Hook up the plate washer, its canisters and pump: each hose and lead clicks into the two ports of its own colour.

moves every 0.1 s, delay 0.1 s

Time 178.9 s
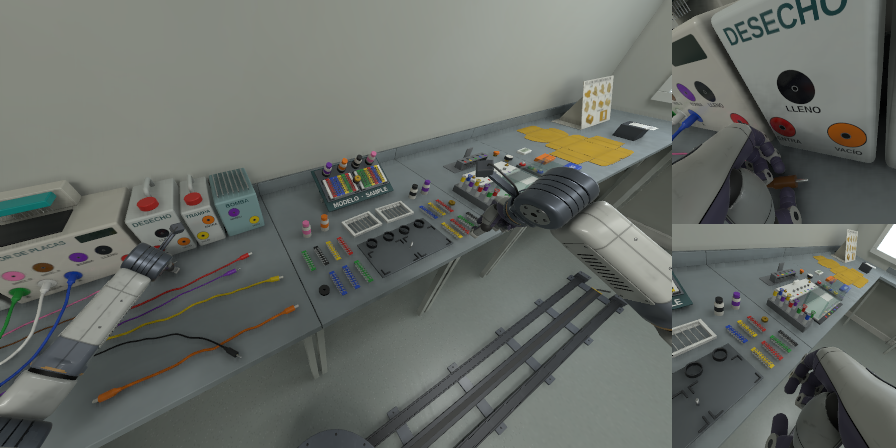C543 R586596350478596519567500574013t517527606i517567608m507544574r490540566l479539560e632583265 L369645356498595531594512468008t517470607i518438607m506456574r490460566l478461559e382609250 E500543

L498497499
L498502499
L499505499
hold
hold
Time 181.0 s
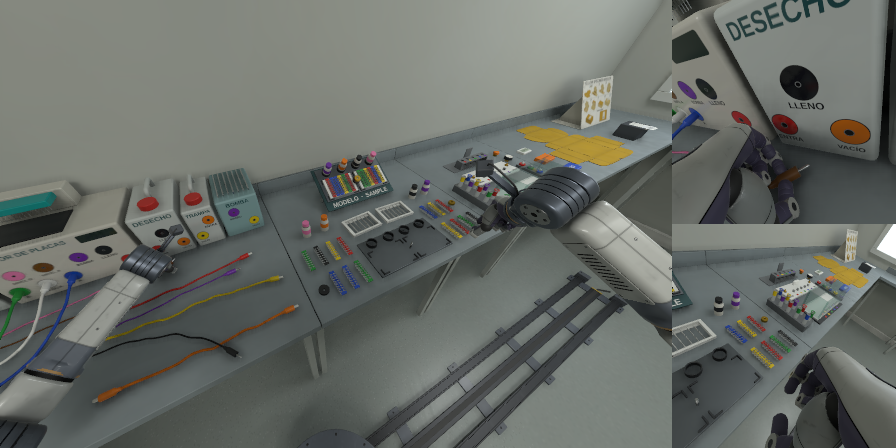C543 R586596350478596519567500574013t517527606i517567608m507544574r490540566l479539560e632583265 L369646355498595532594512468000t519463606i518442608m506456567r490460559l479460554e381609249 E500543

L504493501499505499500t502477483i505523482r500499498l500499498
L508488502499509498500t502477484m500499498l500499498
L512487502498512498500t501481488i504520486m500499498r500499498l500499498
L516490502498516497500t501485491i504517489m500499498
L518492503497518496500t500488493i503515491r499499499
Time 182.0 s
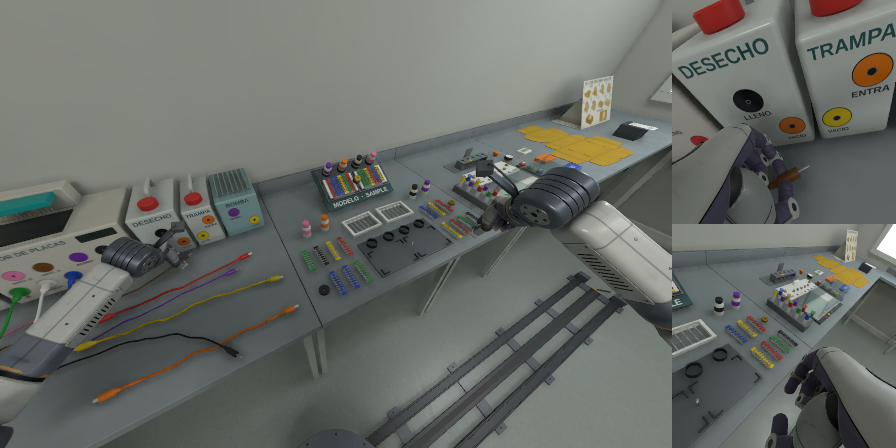C543 R586595350478596519567500574013t517527606i517567608m507544574r490540566l479539560e632583265 L383640358518596522573502432000t519464606i519442608m506455562r490457555l478458550e376602249 E500543

L545500522500505499500e518513527
L550500524500503499500
L549500525
L550500526
L549500526500501500500
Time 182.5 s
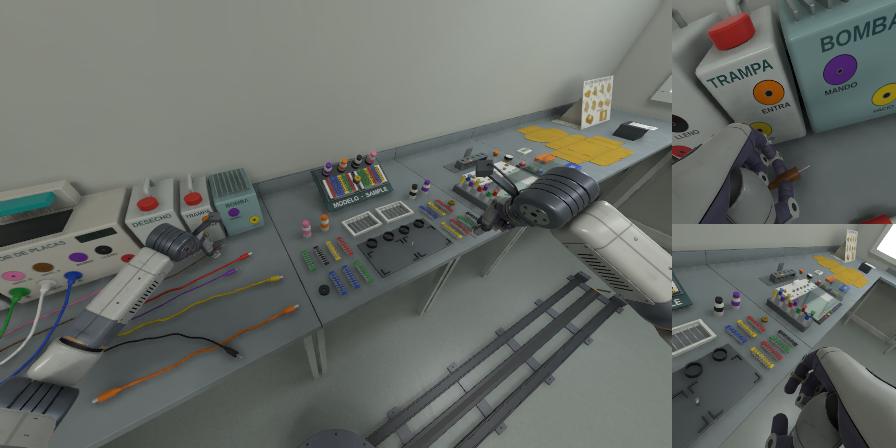C543 R586595350478596519567500574013t517527606i517567608m507544574r490540566l479539560e632583265 L406640369522596519566500425000t519464606i519442608m506455562r490457555l478458550e386609263 E500543

L550500527
L550500527
L550500526
L549500526500501500500e535499532
L547500528e535495531
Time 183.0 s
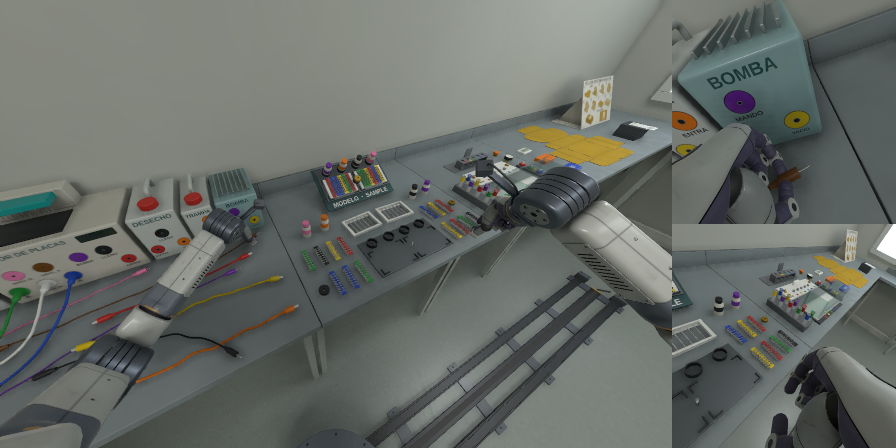C543 R586595350478596519567500574013t517527606i517567608m507544574r490540566l479539560e632583265 L431640382523596519565500424000t519464606i519442608m506455562r490457555l478458550e404614280 E500543

L547500531501501500500e538493532
L545500533501501500500
L542501535500502500500t501484490i504517488m500500501r500500501l501501501
L535504534500502500500t501481487i504520485
L528508530500502501500t501478485i505522483
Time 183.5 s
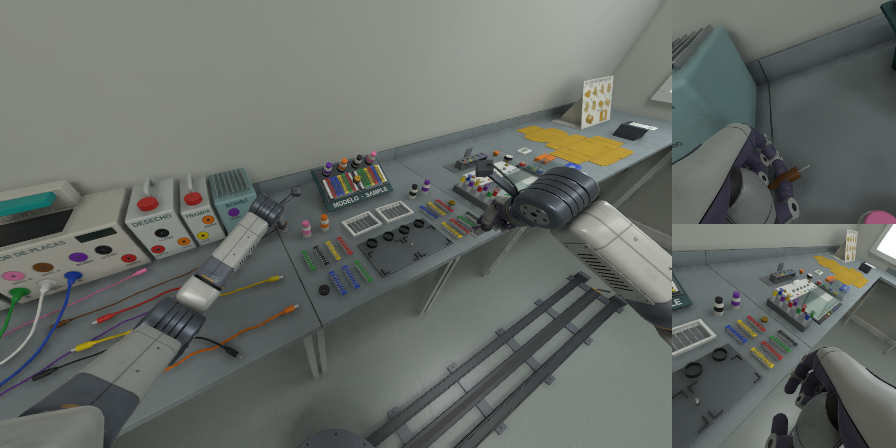C543 R586595350478596519567500574013t517527606i517567608m507544574r490540566l479539560e632583265 L454640398523596518563500422000t519464606i518442608m506455562r490457555l478458550e423609296 E500543

L519510522t502475482i506524480
L513510516501501500500t503473480i506526477
L506509508t504472478i507527475
L502507503t503475482i506525479m500500499r500499499
Lt502479485i505523482m500499498r500499498l500499499
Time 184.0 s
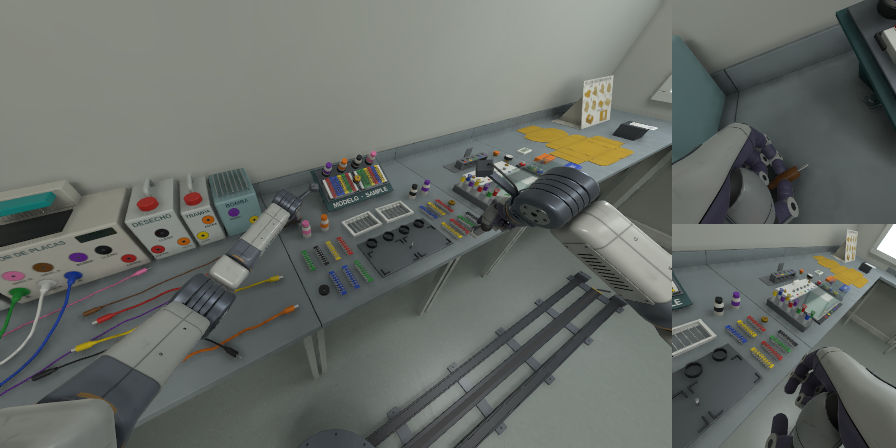C543 R586595350478596519567500574013t517527606i517567608m507544574r490540566l479539560e632583265 L464645409523596518561500421000t518463606i519442608m506455563r490457556l478458551e436603303 E500543

Lt501483489i504520486l500499498
Lt500487492i503516489r500499498
Lt500488493i503515490r500499500l501500500
hold
Lm500501501r500500501l500501501
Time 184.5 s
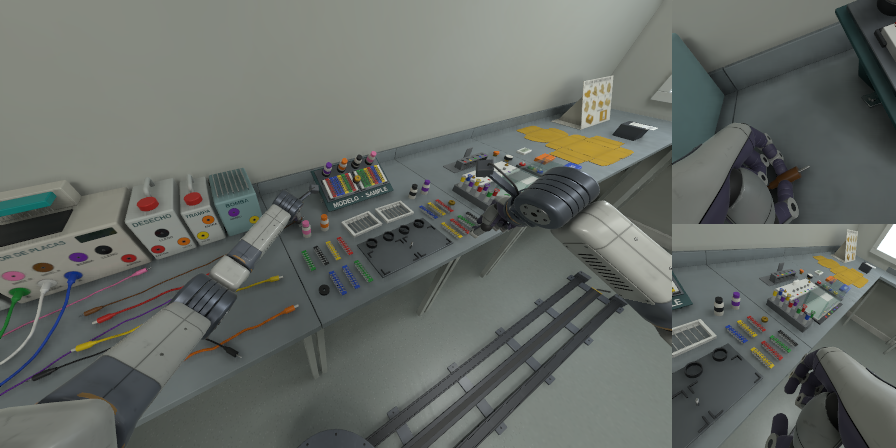C543 R586595350478596519567500574013t517527606i517567608m507544574r490540566l479539560e632583265 L464645409523596518561500421000t518463606i519442608m506454561r490456554l478457549e436604303 E500543

hold
hold
hold
Lt500489494i502512492m500500501
Lt500496498i501505497
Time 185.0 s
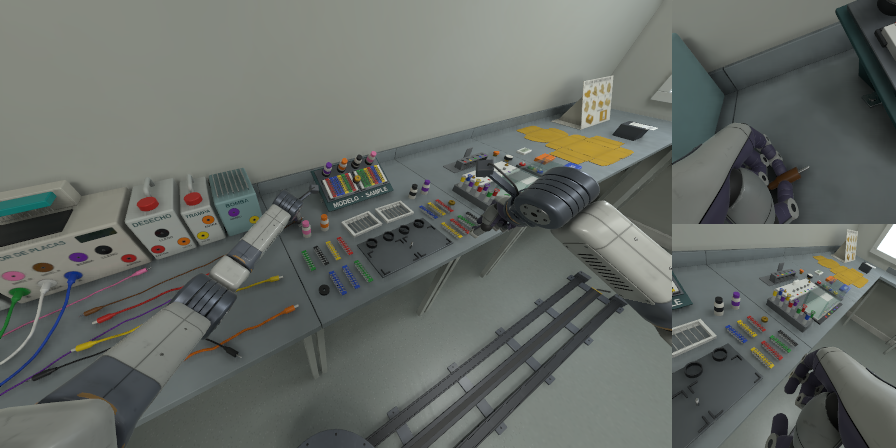C543 R586595350478596519567500574013t517527606i517567608m507544574r490540566l479539560e632583265 L464645409523596518561500421000t518464606i519443608m506455562r490456555l478458550e436604303 E500543

Lt500501500i498500500m500500499
Lt502503500i494496501m500500499
Lt501504500i497495500
Lt500509501i498491500m500501505r500501502l500500503
Lt500507501m500501509r500502506l501501503
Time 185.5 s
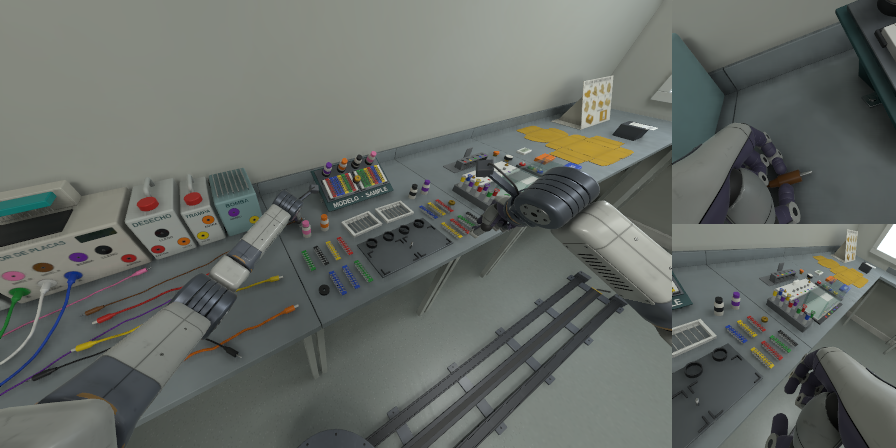C543 R586595350478596519567500574013t517527606i517567608m507544574r490540566l479539560e632583265 L464645409523596518561500421006t518468606i519439608m506455561r490456555l478458550e436604303 E500543

Lt500504500i499496500m500501509r500503508l501502506
Lt500500499m500501507r500501505l501501503
Lm500500504l501501505
Lm500500503r500500502l501501504
Ll501501503
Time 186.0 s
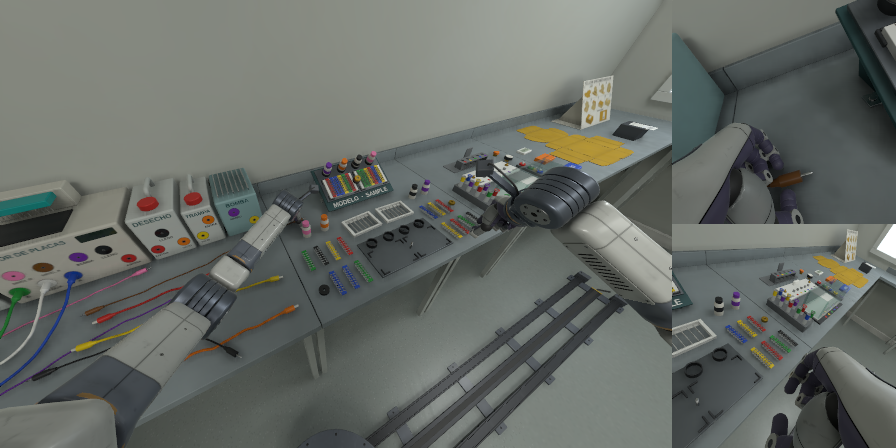C543 R586595350478596519567500574013t517527606i517567608m507544574r490540566l479539560e632583265 L464645409523596518561500421013t518473606i517433608m506457573r490459563l479460557e436604303 E500543

Lr500500502l500500502
L500495500r500500502
L499488499
L498477498r500501501
L496469496
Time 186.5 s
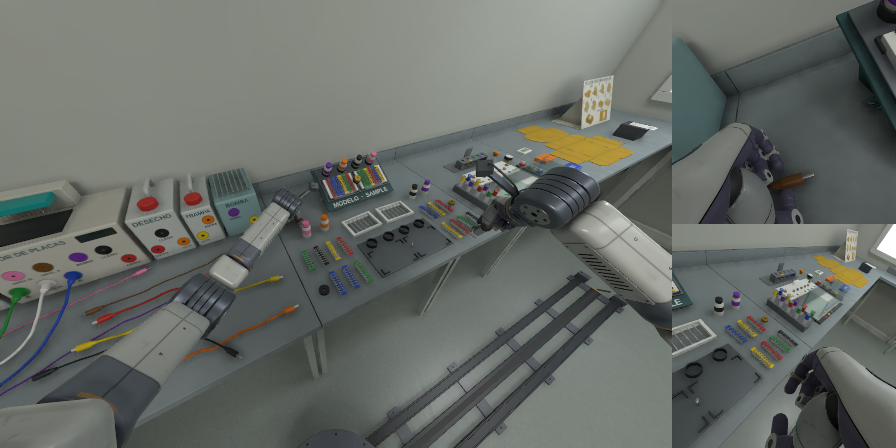C543 R586595350478596519567500574013t517527606i517567608m507544574r490540566l479539560e632583265 L464642409523596518561500421013t518473606i517433608m506457574r490459566l479461560e435603303 E500543

L490463492499499498500
L483461486499499497500e477497498
L475465479498498496500e470500493
L468471474498497495500
L464477470498497495500
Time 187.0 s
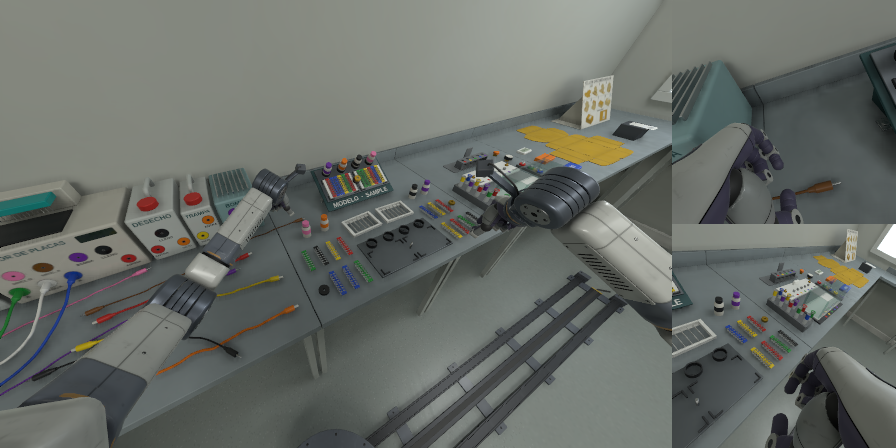C543 R586595350478596519567500574013t517527606i517567608m507544574r490540566l479539560e632583265 L456625402526595517563497423013t518473606i517433608m506457574r490460566l479461560e426602302 E500543

L461479467499497495500
L461479464499498496500
L462479462499498498500
L464479462499498499500
L467479461
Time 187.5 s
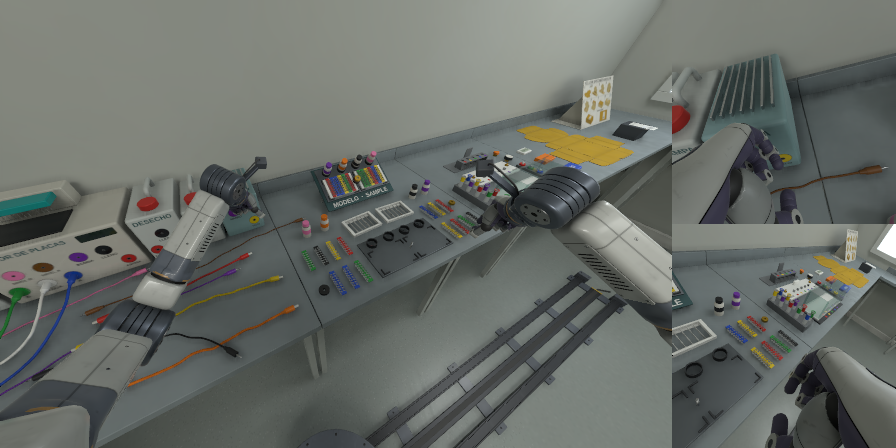C543 R586595350478596519567500574013t517527606i517567608m507544574r490540566l479539560e632583265 L438613385531593518566492425013t518473606i517433608m506457574r490460566l479461560e409606292 E500543

L469478459500499501500e466498474
L471478457500500503500
L473478456500500504500
L475479456500500504500
L479481459500500504500
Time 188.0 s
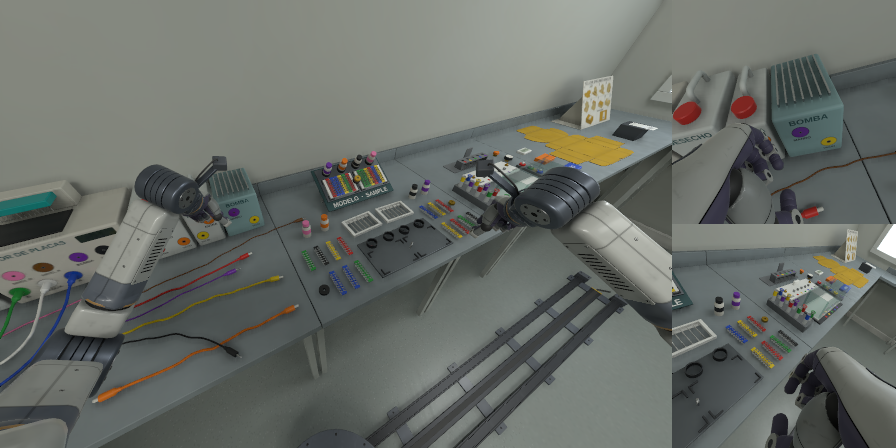C543 R586595350478596519567500574013t517527606i517567608m507544574r490540566l479539560e632583265 L423602364527594519567495426013t518473606i517433608m506457574r490460566l479461560e393605279 E500543

L483484464500501504500
L488489474500501504500
L493493482
L497496491
L499499497
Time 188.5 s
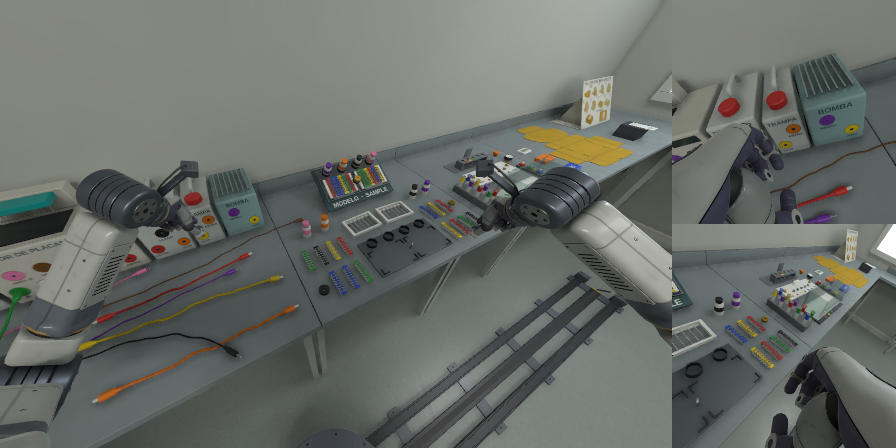C543 R586595350478596519567500574013t517527606i517567608m507544574r490540566l479539560e632583265 L416596349522596520567500426013t518473606i517433608m506457574r490460566l479461560e384603269 E500543

L499500500500500501500
hold
L500500500500500500500
B500500501
B500500505
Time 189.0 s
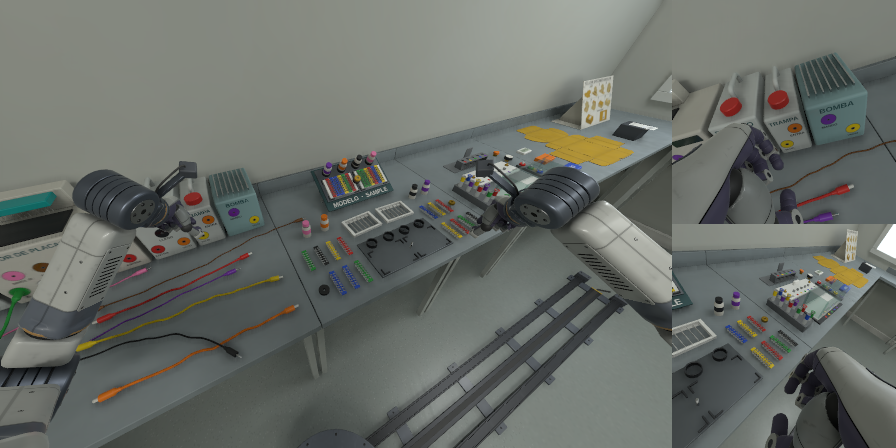C543 R586595350478596519567500574013t517527606i517567608m507544574r490540566l479539560e632583265 L416596349522596520567500426013t518473606i517433608m506457574r490460566l479461560e384603269 E500543

B500500511
B500500517
B500500523
B500500529
B500500536
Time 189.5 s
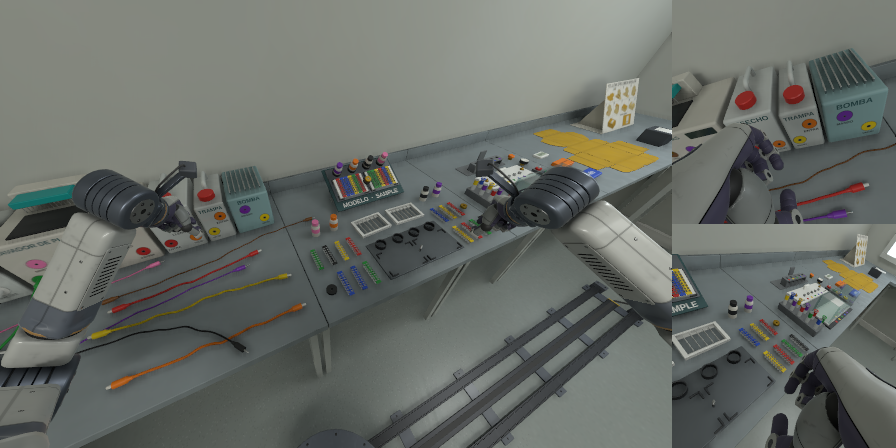C543 R586595350478596519567500574013t517527606i517567608m507544574r490540566l479539560e632583263 L416596349522596520567500426013t518473606i517433608m506457574r490460566l479461560e385603270 E500543

B500500541
B500500547
B500500552
B500500557
B500500562
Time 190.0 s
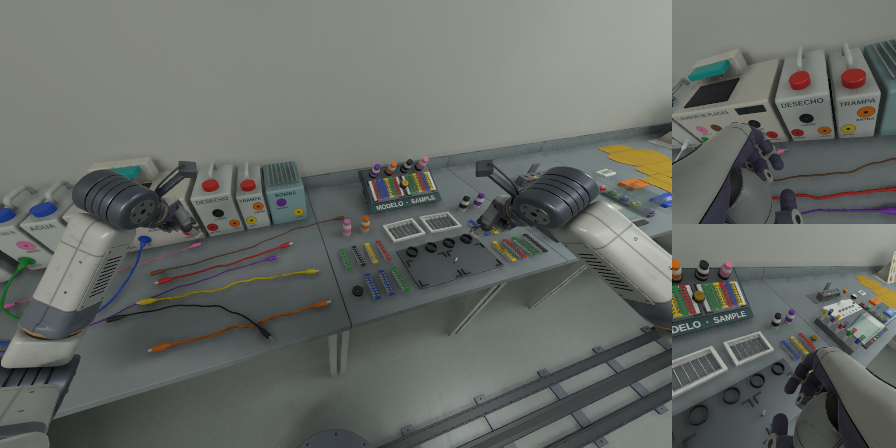C543 R586596350478596519567500574013t517527606i517567608m507544574r490540566l479539560e633583262 L416596349522596520567500426013t518473606i517433608m506457574r490460566l479461560e385603271 E500543

B500500565
B500500568
B500500573
B500500577
B500500581
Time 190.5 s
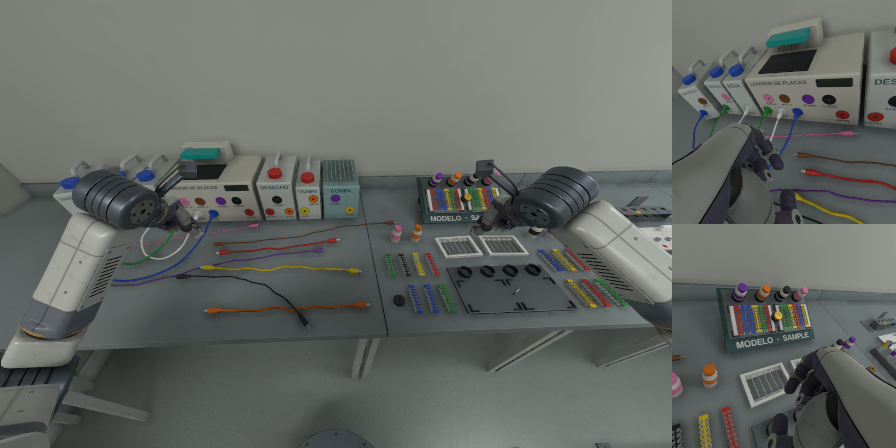C543 R586596350478596519567500574013t517527606i517567608m507544574r490540566l479539560e633583261 L416596349522596520567500426013t518473606i517433608m506457574r490460566l479461560e385603272 E500543

B500500583
B500500584
B500500587
B500499588
B500499588
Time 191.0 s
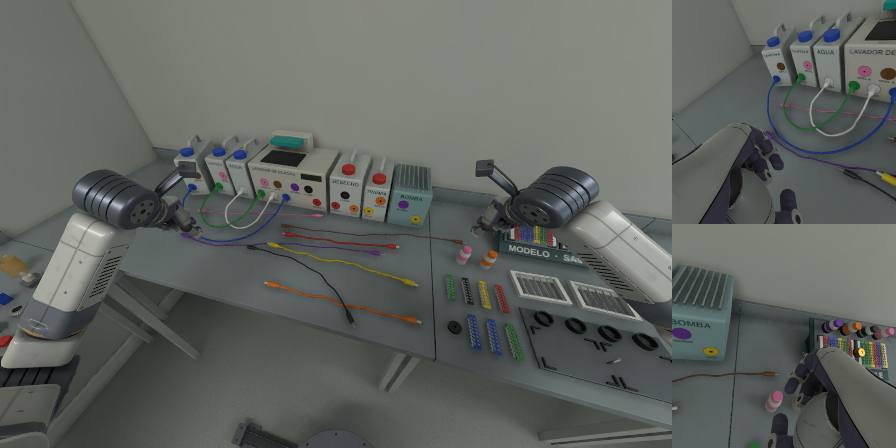C543 R586596350478596519567500574013t517527606i517567608m507544574r490540566l479539560e633583260 L416596349522596520567500426013t518473606i517433608m506457574r490460566l479461560e386603272 E500543

B500500589
B500500589
B500500589
B500500586
B500500586
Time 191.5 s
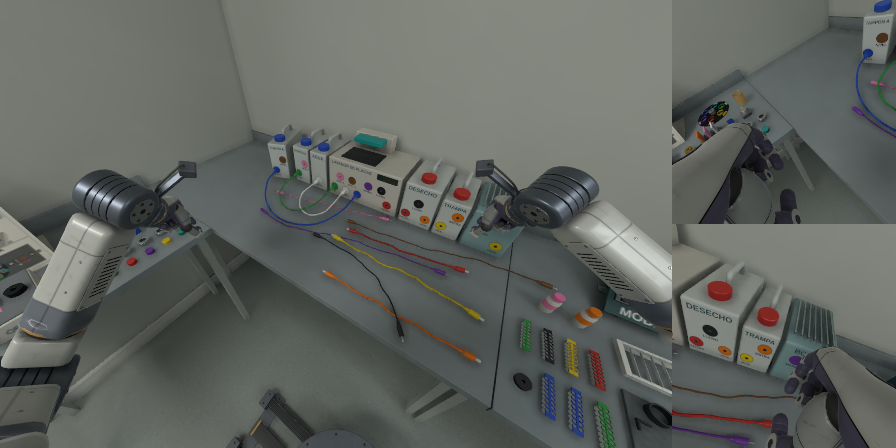C543 R586596350478596519567500574013t517527606i517567608m507544574r490540566l479539560e633583260 L416596349522596520567500426013t518473606i517433608m506457574r490460566l479461560e386603272 E500543

B500500583
B500500581
B500500578
B500500574
B500500573
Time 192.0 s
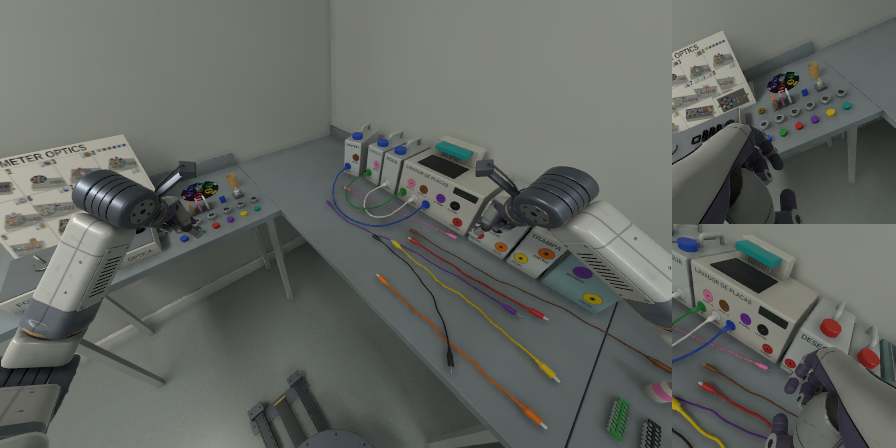C543 R586595350478596519567500574013t517527606i517567608m507544574r490540566l479539560e633583261 L416596349522596520567500426013t518473606i517433608m506457574r490460566l479461560e386603272 E500543

B500500569
B500500564
B500500559
B500500554
B500500550
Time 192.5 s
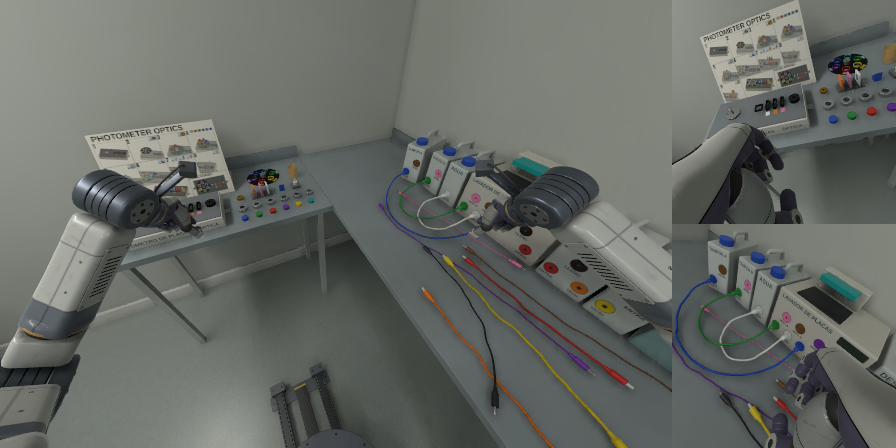C543 R586595350478596519567500574013t517527606i517567608m507544574r490540566l479539560e633583262 L416596349522596520567500426013t518473606i517433608m506457574r490460566l479461560e385603271 E500543

B500500545
B499500538
B499500533
B500500527
B501500521
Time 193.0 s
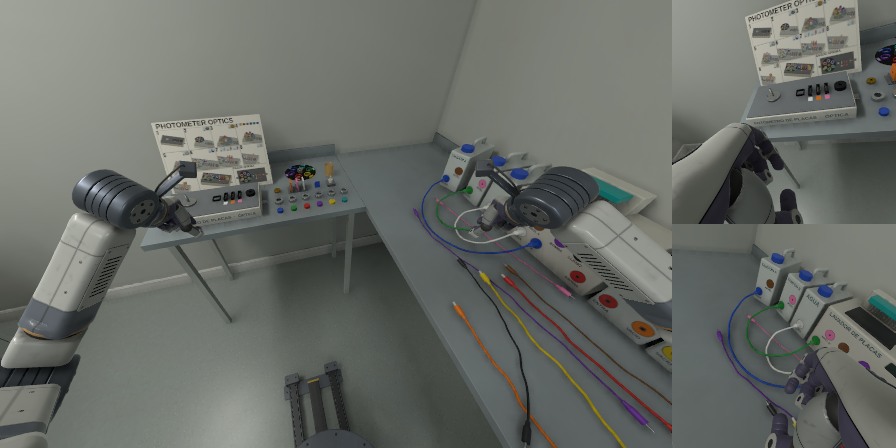C543 R586595350478596519567500574013t517527606i517567608m507544574r490540566l479539560e632583264 L416596349522596520567500426013t518473606i517433608m506457574r490460566l479461560e385603270 E500543

B500500515
B500500508
hold
hold
hold
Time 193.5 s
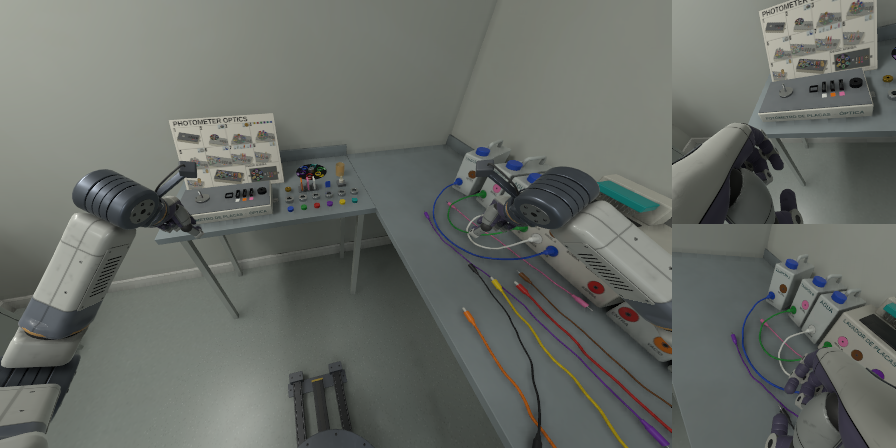C543 R586595350478596519567500574013t517527606i517567608m507544574r490540566l479539560e632583265 L416596349522596520567500426013t518473606i517433608m506457574r490460566l479461560e384603269 E500543

hold
hold
hold
B502501497
B511503485
B524505467
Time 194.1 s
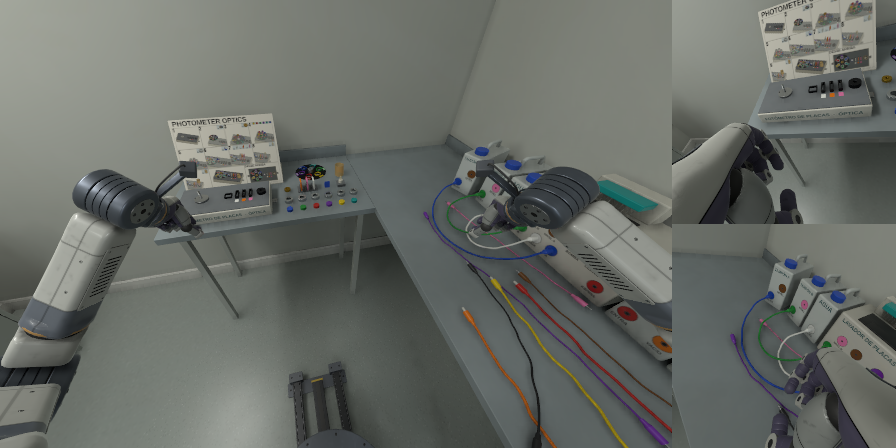C543 R586595350478596519567500574013t517527606i517567608m507544574r490540566l479539560e632583265 L416596349522596520567500426013t518473606i517433608m506457574r490460566l479461560e384603268 E500543

B536508450
B542512440
B543514439
B537513446
B526511460
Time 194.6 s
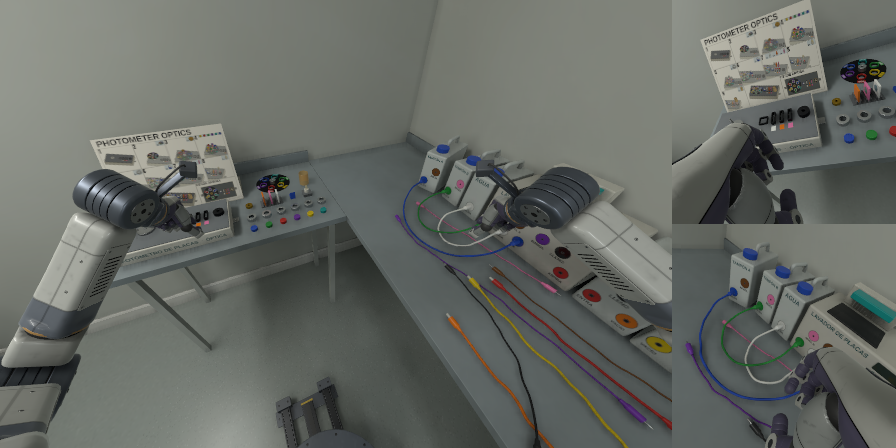C543 R587596349478596519567500574013t517527606i517567608m507544574r490540566l479539560e632583264 L416596349522596519567500426013t518473606i517433608m506457574r490460566l479461560e384603263 E500543

B513506479
hold
hold
hold
hold
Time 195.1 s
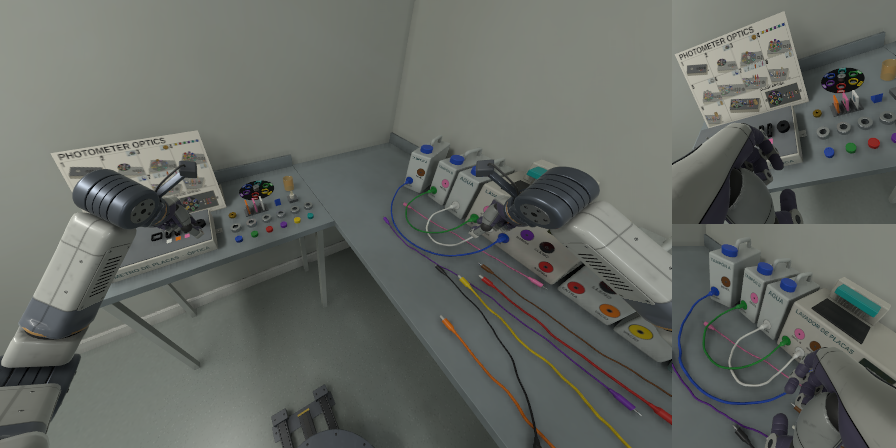C543 R586595350478596519567500574013t517527606i517567608m507544574r490540566l479539560e632583265 L416596349522596520567500426013t518473606i517433608m506457574r490460566l479461560e384603269 E500543

hold
hold
hold
hold
R504503500500501500500
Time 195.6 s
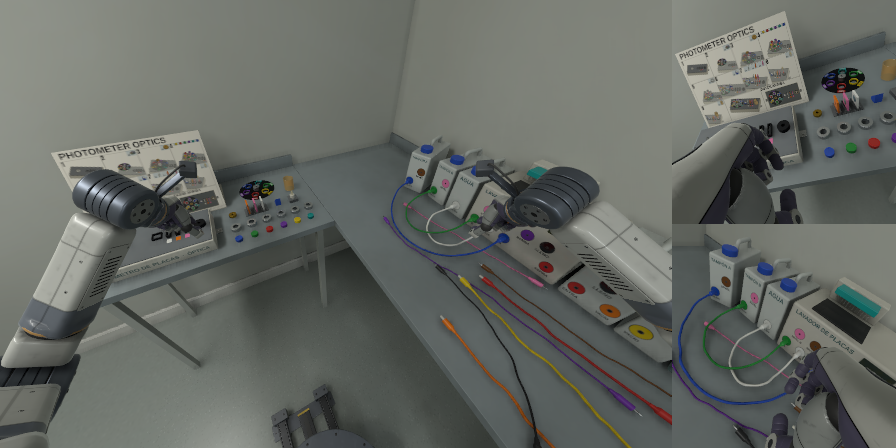C543 R586595350478596519567500574013t517527606i517567608m507544574r490540566l479539560e632583265 L416596349522596520567500426013t518473606i517433608m506457574r490460566l479461560e384603269 E500543

R509508501500503500500
R518515500500506500500
R525521500500508500500
R532528500500510500500
R537533501500511500500
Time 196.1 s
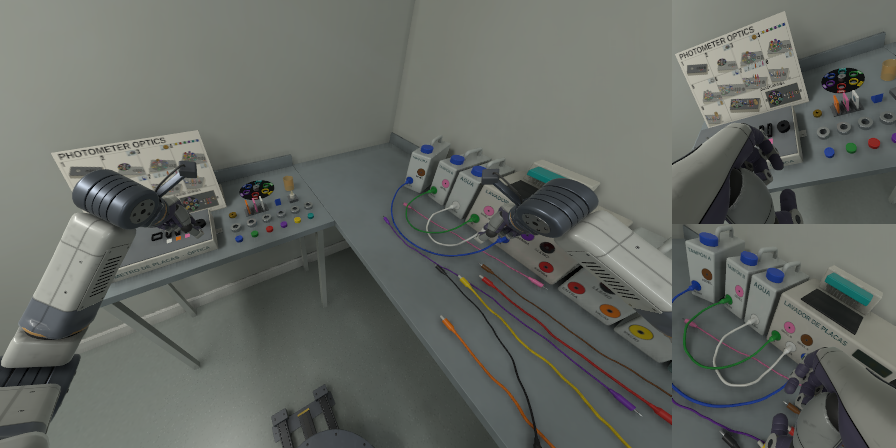C543 R594602350480596521573500568013t517527606i517567608m507544574r490540566l479539560e634582260 L416596349522596520567500426013t518473606i517433608m506457574r490460566l479461560e384603269 E500543

R539535501500510500500
R539538501500509500500
R536540500500506500500
R532540500
R526537501501501500500
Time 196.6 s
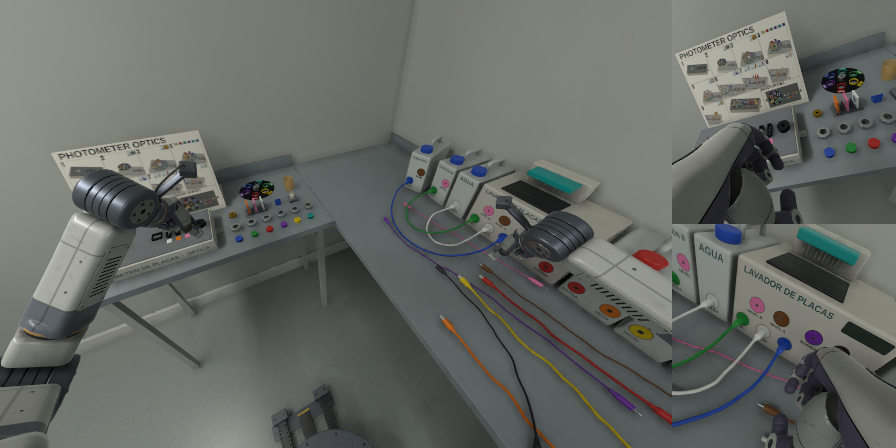C543 R613621350483596523582501557013t517527606i517567608m507544574r490540566l479539560e637580250 L416596349522596520567500426013t518473606i517433608m506457574r490460566l479461560e384603269 E500543

R520532501
R513524500e500501497
R507516500e500501499
R503508500e500500500
R501503500
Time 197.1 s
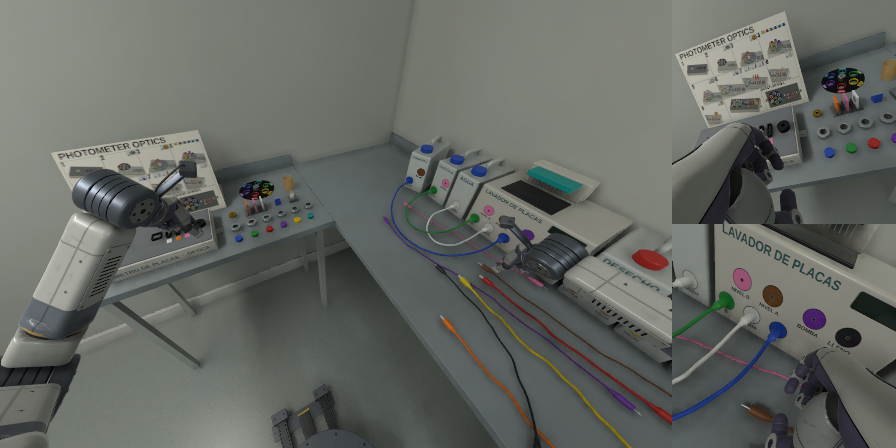C543 R621634351483595524582500557013t517527606i517567608m507544574r490540566l479539560e637580246 L416596349522596520567500426013t518473606i517433608m506457574r490460566l479461560e384603269 E500543

hold
hold
hold
R498504501500501500500t500503499i500497499
R496509503t501514495i502487495m500500498r500500498l500500498
R494516505499502499500t501505498i501495498m499500500r500500499l500500499
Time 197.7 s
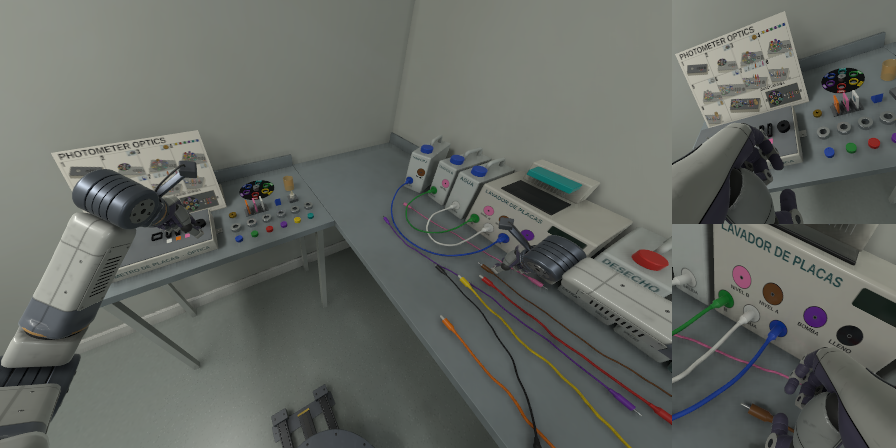C543 R621635351483595524583500556011t517528606i518565607m507544574r490540566l479539560e637581246 L416596349522596520567500426013t518473606i517433608m506457574r490460566l479461560e384603269 E500543

R494520505499502499500t502515494i503487494m500500498r500500498l500500498
R494521504500502499500t500497502i500500502m500500501r500500501l500500501
R496518503t500506498i501491497m500500499r500500499l500500499
R498513501t499492505i498508505m500500502r500500502l500500501
R500508500t499494503
